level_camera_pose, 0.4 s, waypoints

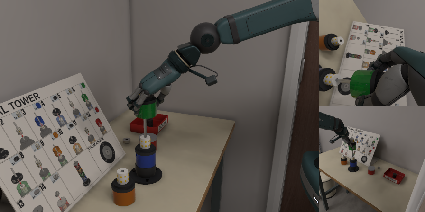R -36 290 802, -31 84 44, -81 0 -58, 51, tips 15 13 125, 24 79 126, 6 79 126. Camera 506, 0 34 94, 100 0 0
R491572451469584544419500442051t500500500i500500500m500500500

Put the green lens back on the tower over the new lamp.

R491584451471586543417500444037t501517498i499491499m500492498
